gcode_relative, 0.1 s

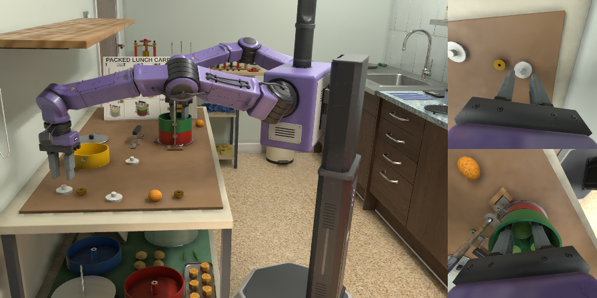R 507 34 86, 0 1 -100, -100 0 0, 38. L 552 603 64, 0 0 -100, 97 26 0, 32. Base. Camera -304 1433 536, 38 -86 -33, -91 -41 2

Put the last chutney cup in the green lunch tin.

T1 G91 G1 X0.0 Y0.0 Z0.0 A0.0 B0.0 C0.0 S37.3
T2 G91 G1 X0.5 Y0.3 Z-4.1
